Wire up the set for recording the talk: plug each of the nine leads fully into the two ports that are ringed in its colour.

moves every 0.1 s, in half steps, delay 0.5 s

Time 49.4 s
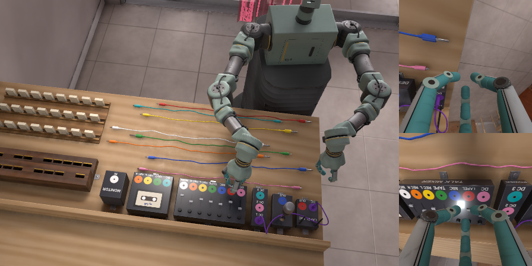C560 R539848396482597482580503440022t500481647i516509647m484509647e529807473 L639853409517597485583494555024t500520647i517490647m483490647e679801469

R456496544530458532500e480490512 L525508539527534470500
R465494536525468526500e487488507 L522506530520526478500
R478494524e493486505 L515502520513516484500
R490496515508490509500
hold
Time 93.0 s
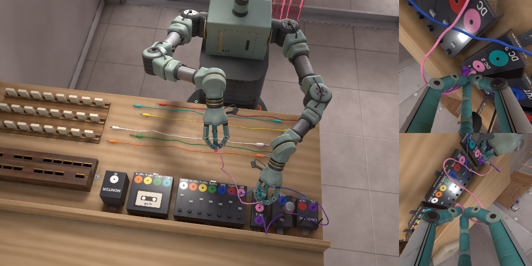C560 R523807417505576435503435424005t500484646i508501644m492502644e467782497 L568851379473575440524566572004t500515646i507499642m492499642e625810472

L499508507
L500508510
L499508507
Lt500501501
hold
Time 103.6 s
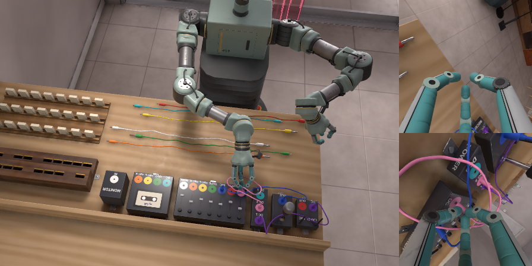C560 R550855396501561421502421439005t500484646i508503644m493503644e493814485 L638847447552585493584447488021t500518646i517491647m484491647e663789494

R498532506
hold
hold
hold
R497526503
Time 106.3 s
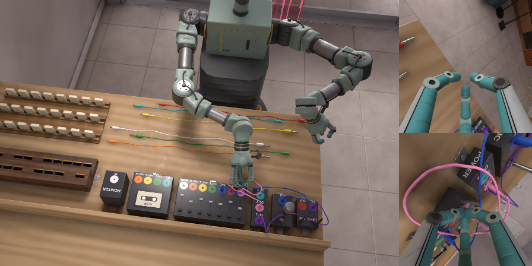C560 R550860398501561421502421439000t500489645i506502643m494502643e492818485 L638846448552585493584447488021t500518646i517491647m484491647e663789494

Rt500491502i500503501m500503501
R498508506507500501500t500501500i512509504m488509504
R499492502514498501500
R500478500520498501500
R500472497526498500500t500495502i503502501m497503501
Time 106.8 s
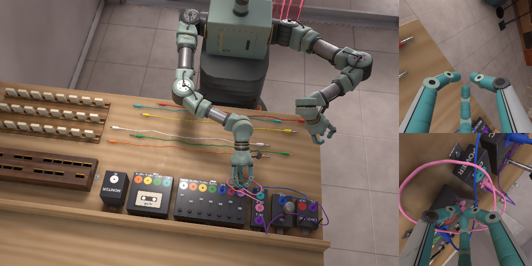C560 R550858397501560420502420440005t500480647i506501643m494501643e492817485 L638847447552585493584447488021t500518646i517491647m484491647e663789494

R500476497526498500500
R497484495526498500500t500499500
R498490493521498499500
R496496492
R498496493
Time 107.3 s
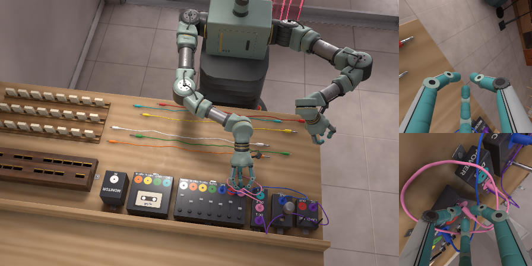C560 R550858397501566425502425434022t500482647i517509647m483509646e493816485 L638847447552585493584447488021t500518646i517491647m484491647e663789494

R497496495
hold
R497496500500500500500
hold
hold
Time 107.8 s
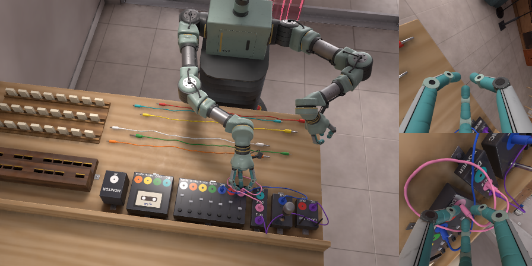C560 R550856396502576435503435424023t500480647i517510647m483510647e499812485 L638847447552585493584447488021t500518646i517491647m484491647e663788494

hold
Ri487493497m513492497
Ri480488488m520488488
R499498504i480489487m520488487
Ri480490486m520490486
Ri479493485m521494485
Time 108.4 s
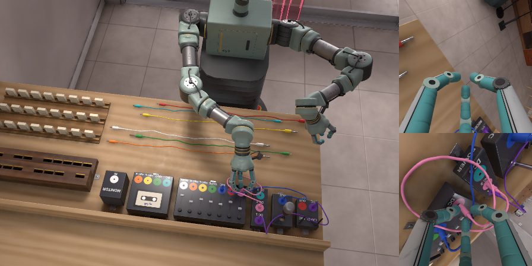C560 R550856395502576435503435424023t500480647i517509647m483510647e500812485 L638847447552585493584447488021t500518646i517491647m484491647e663788494

Ri478496485m522496485
Rt500501500
Rt500502500
Rt500503499
hold
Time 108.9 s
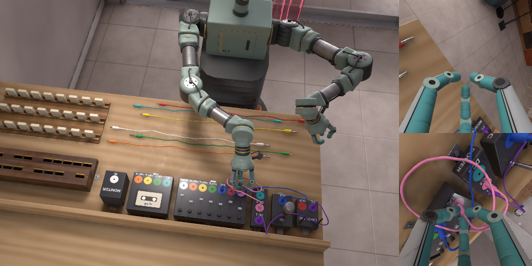C560 R550856395502576435503435424009t500480647i509501643m491501642e500812485 L638847447552585493584447488021t500518646i517491647m484491647e663788494

hold
R497502503
R499504502498500499500
R497510503
R498516506
R497522507t500499500
R498528506t500499500
R498534506
R498538506i479494486m518495489
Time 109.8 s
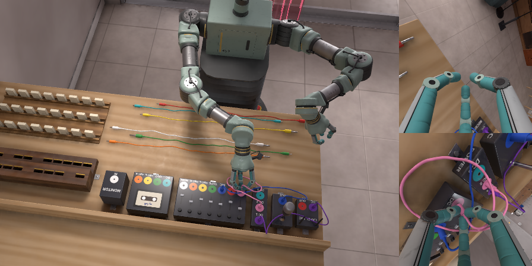C560 R550856395502576435503435424008t500481647i508501642m492500642e500812485 L638847447552585493584447488021t500518646i517491647m484491647e663788494

R496544505i482495489
R496548505
hold
R497544500504500501500
hold
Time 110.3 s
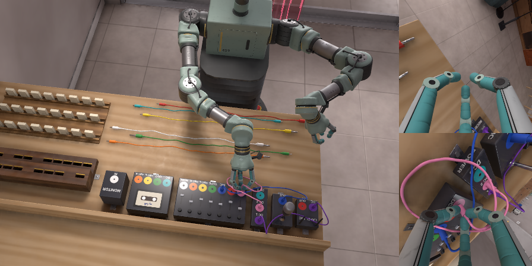C560 R550856395503575434502434425009t500481646i508504642m492503641e499813485 L638846448552585493584447488021t500518646i517491647m484491647e663789494

hold
R497540500
hold
hold
R497514503i508501504m492501504 L489498501
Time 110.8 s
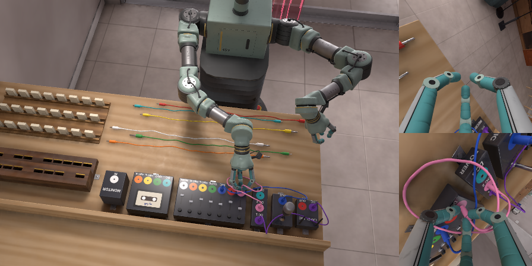C560 R550857396503574433503432426013t500481646i509509642m492508642e498814485 L638846448552585493584447488021t500518646i517491647m484491647e663789494

R497498500i510501505m489502506 L482500500
R497490500i511501505m488501506 L470504499
R496478505i508498503m492499503 L463504498
R496468517t500497502i501499500m499499500 L456504500
R495456532t500499501i498499499m502499499e479468501 L452504502
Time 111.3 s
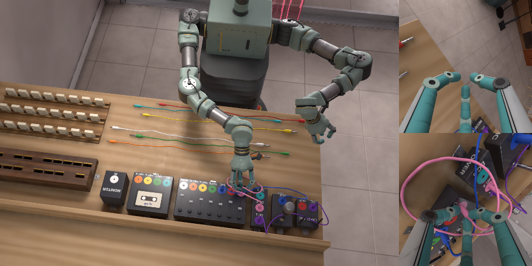C560 R550859395502574433503433426014t500481646i509510643m492509642e498815485 L638846448552585493584447488021t500518646i517491647m484491647e663789494

R486442546503496503500m503500499e465456502 L445506501
R469434557508490506500e449450502 L442508499
R435448571519478518500 L437510498
R402470580530464527500 L434510498
R374494586538454536500 L433510497
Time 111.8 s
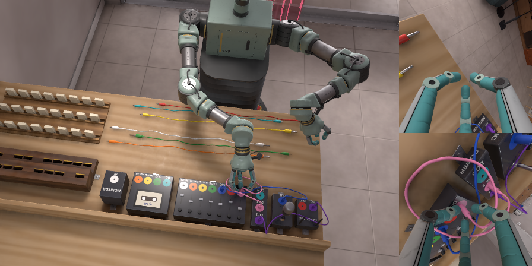C560 R550857396502576435503435424027t500481647i520510648m480510648e498813485 L633848447552585493584447488021t500518646i517491647m484491647e659788492

R363504587543448540500 L430510497
R359510589544448541500 L431510496
R361512588546446542500 L433510497
R360512590546446542500 L433510497
R360514590546446542500 L432510499e440512472
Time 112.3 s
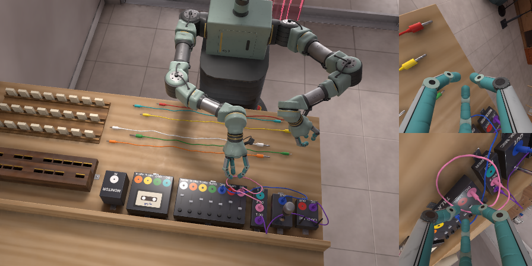C560 R543848407502580440514441421024t500480647i518510647m482510647e486805486 L622850447552585493584447488021t500518646i517491647m484491647e651786486

R359512589546446542500 L433510497
R360514587546448542500 L434510498
R361514588546448542500 L440508498
R361514588544448544500 L444508499
R363514590544446544500 L449508500
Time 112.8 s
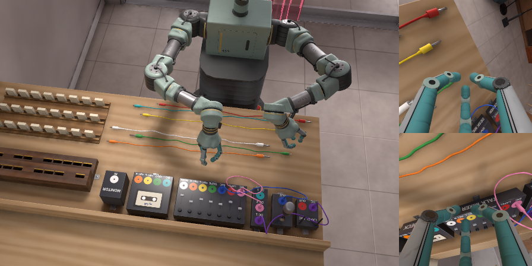C560 R514851426494595468557477421024t500480647i518510647m482510647e466800492 L608852446552585493584447488021t500518646i517491647m484491647e639786481

R364514588546446542500 L454508499
R369514585544450541500 L462506500
R379512579541454538500 L467504499
R399510567533462532500 L473502499
R422506552525470526500 L479502501
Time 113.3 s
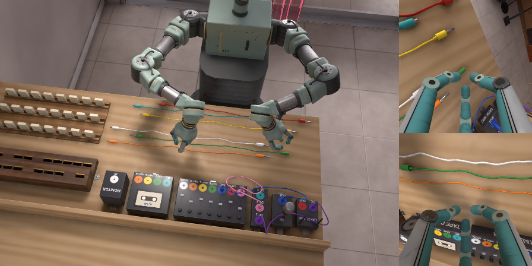C560 R486854444475596491582517446024t500480647i518510647m482510647e453797499 L596855445553585493584447488021t500518646i517491647m484491647e628787477

R452504533516482515500 L486500501
R478500518509490508500
hold
hold
hold
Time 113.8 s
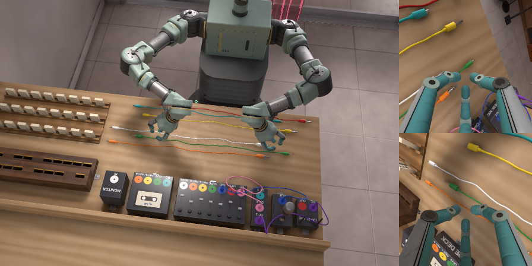C560 R462856460452588504586548482024t500480647i518510647m482510647e442796507 L588856445552585493584447488021t500518646i517491647m484491647e621787475

R502498501
hold
L503498503
L504498501
hold
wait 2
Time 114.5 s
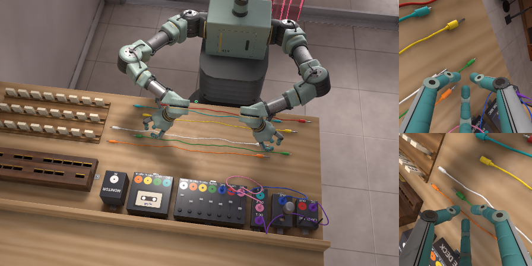C560 R457857463448585506584553490024t500480647i518510647m482510647e440795509 L587856445552585493584447488021t500518646i517491647m484491647e619787475

hold
R490508502501502511500e509514489 L513512500499500489500
R479522504502502523500 L527526499498500477500
R465538505504504537500 L538542497495500465500
R459546506503504541500 L545550495493500461500
R459550506504504537500 L542554496495500465500
R465550505501504527500 L538552497496500473500e480550486
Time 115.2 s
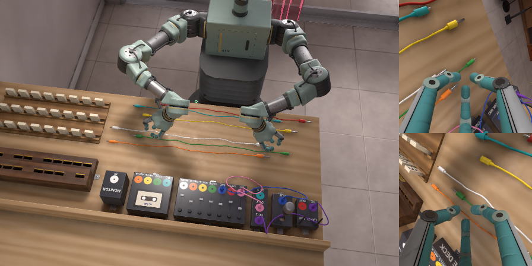C560 R457857463448585506584553490024t500480647i518510647m482510647e440796509 L587856444552585493584447488021t500518646i517491647m484491647e619787475

R475546505 L528546500e496548489
R482538506 L520538501
R489528504 L514530501
R492522504 L509522502
L506514502
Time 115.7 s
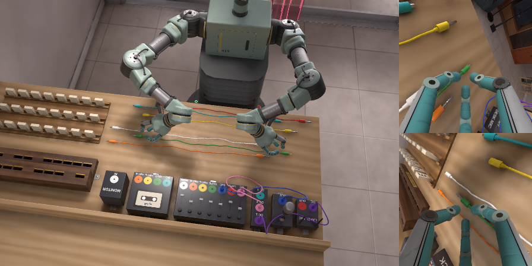C560 R452862463434574509574567490024t500480647i518510647m482510647e443799505 L593863444566574491574433490021t500518646i517491647m484491647e613791473

hold
hold
Ri500502501
Ri500503501 Li501496501m500497501
Rm500503500 Lm499496501
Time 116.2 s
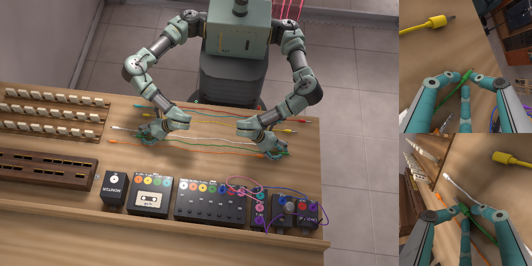C560 R447871464428568511567573489024t500480647i518510647m482510647e443804504 L598871443573568490568427491021t500518646i517491647m484491647e613798472

Ri500504501m500504501 Lt500497500i482508491m518508491
Li481509490m519509490
R500502503i500505501m500505501
Ri500506501 Li489503494m510503494
Rm499506501 Li490500496m510500496
Ri500506501
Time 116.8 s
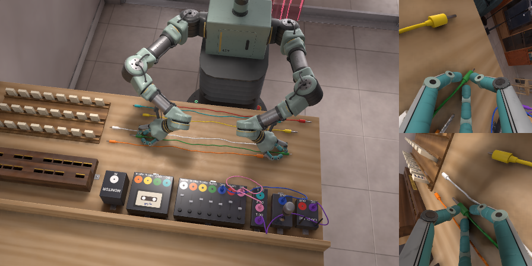C560 R447872464428568511567573489022t500480647i517507646m483508646e443805504 L598872443572568490568427491019t500518646i516493646m485493646e613798472

Ri500507501m499506501 Lm509500496
Ri500507502
Rm499507502
Ri500508502
hold
Rm499507502
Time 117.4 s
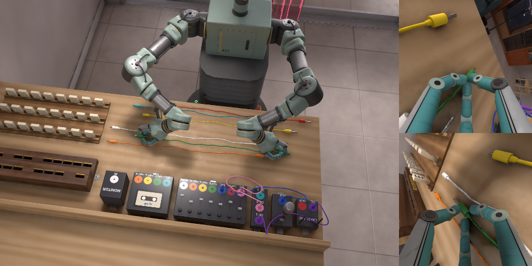C560 R447872464428568511567573489022t500480647i517508646m483508646e443805504 L599873443572568490568427491005t500515646i508499642m493499642e614799472

hold
Ri501509502
Rm499508502
hold
L499498502
hold
Ri501509501
Ri501510501m498508501 L500498500
L500498500
hold
Rm498508502
Ri492496501m508495501
Ri483491492m517490492
Rm516491492
Ri488494493m512494493
Rm510498496
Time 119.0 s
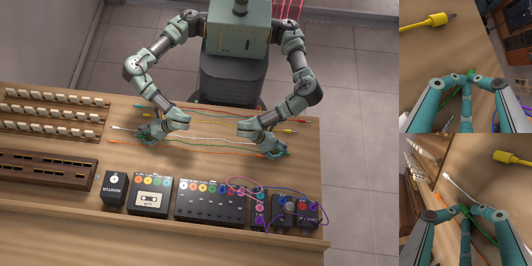C560 R446871464427568511567573489023t500480647i517509646m484509646e443805504 L598872443572568490568427491005t500515646i508499643m493499643e613799472

Ri489498496
Rm509499496
hold
hold
hold
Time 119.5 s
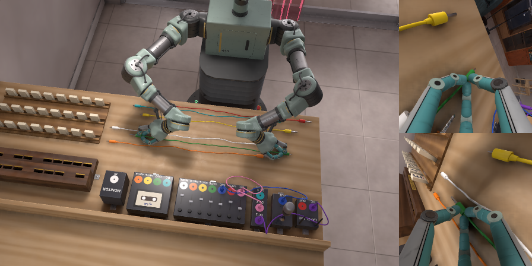C560 R447873464428568511567573490009t500480647i509502643m491502644e443805504 L598873443572568490568427491005t500515646i508499643m493499643e613799472

hold
hold
R504496501
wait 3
R502498501
hold
hold
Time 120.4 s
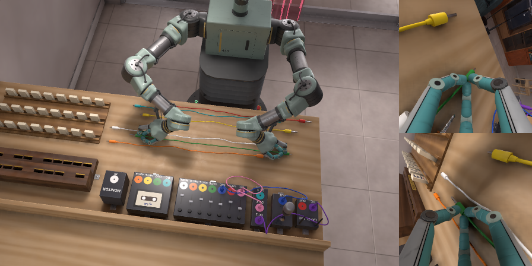C560 R447872464428568511567573489009t500480647i509502644m491502644e443805504 L598873443572568490568427491004t500515646i508499643m493499643e613799472

R512466502497504495500 L495474503498498506500
R524436496490508487500 L486450504494494511500
R552408480480518474500e506442505 L477426502488486521500
R577400465470526460500e512446502 L472418500483478530500
R600406447462532451500e519458495 L467424494480472540500
R613414434459536446500e523472490 L466434488477468548500
R620422428457536442500e527482486 L467446484474466551500
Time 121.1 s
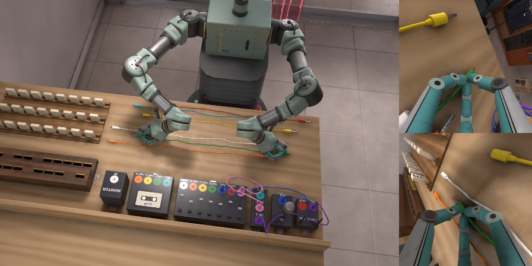C560 R447871464429569511568572489009t500480647i509502644m491501644e443805504 L598871443572569490568428491004t500515646i508499643m493499643e613798472

R622426426455538441500 L469452485473466553500
R625426426455538441500 L469452485473466553500
R622428426455538441500 L467454486474466551500
R622428426455538441500 L467454486474466551500
R623430427455536441500 L467454486474466551500
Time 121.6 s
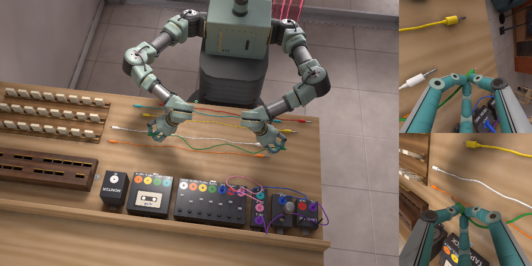C560 R464854455452587505580546462009t500480647i509502644m491501644e445794505 L591858442556583491583445511004t500515646i507499643m493499643e619788475

R622430429454538439500 L467454486473466553500
R622432429454538439500 L467456486473466553500
R622432429454538439500 L467456486473464553500
R620436425455536441500 L466458488473464553500
R609448410459532446500 L466458488474466551500e546522514
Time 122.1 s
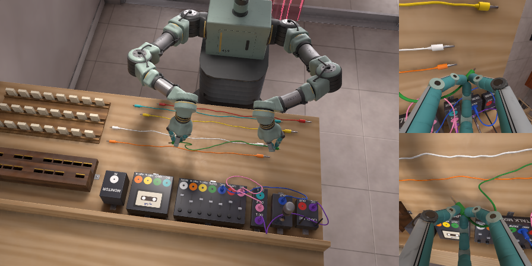C560 R489841439487598484575499434009t500480647i509502644m491501644e450791502 L584850438527595485590480538004t500515646i507499643m493499643e630785478

R590468395465528454500 L464458487473466553500e544526512
R556506386474520469500 L464458487474466551500e540528512
R525540389484512482500 L464458487474466551500
R505574414 L468462489475468547500
R495590442 L469464490478472544500
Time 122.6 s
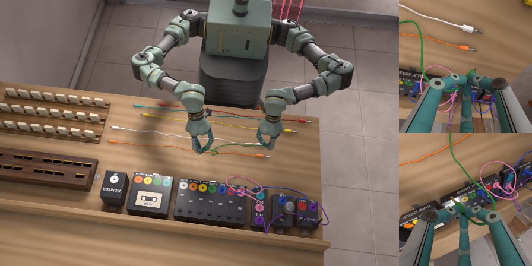C560 R513828423517587454547452426009t500480647i509502644m491501644e454793499 L576842435498596471579520558004t500515646i507499643m493499643e641785482

R494594469 L475470493481476536500
R493584487 L480476496484482529500
R495558496
R497532500
L496494502
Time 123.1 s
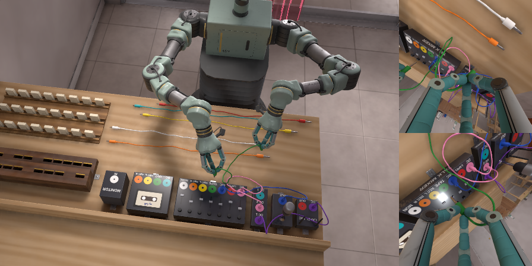C560 R522831402525576441529435429009t500480647i509502644m491501644e465802492 L569834432476585453552553567004t500515646i507499643m493499643e649789484

hold
hold
hold
hold
hold
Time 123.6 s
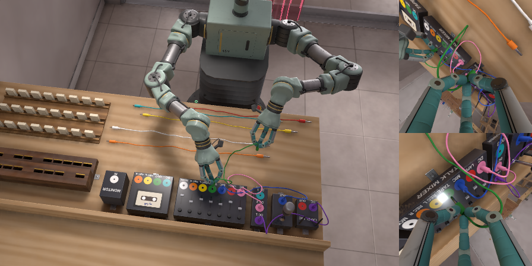C560 R521845398525576440529435430009t500480647i509502644m491501644e466812491 L566831430468576444536565567004t500515646i507499643m493499643e651791485

R497498503
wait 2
R495506503497500497500
R493514505494500495500
R493520505
R495518503
R496516505
R499512504 L500498503
R501508506
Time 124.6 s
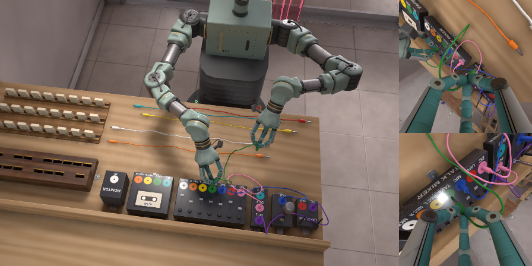C560 R521845398525576440529435430009t500480647i509502644m491501644e466812491 L566830430468576444536565567004t500515646i507499643m493499643e651791485

hold
R499500504
hold
hold
R499504502
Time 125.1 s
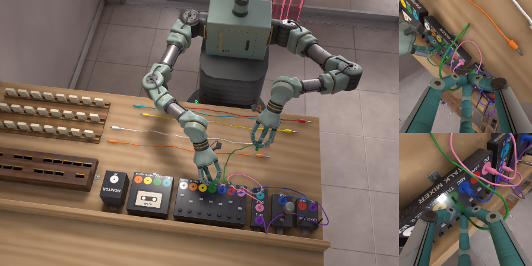C560 R520849399527574438527433431009t500480647i509502644m491501644e463816492 L566830430468576444536565567004t500515646i507499643m493499643e651791485

R499510502
R499516502
R500518503
R499520504
R499524504500500500500
R499526504
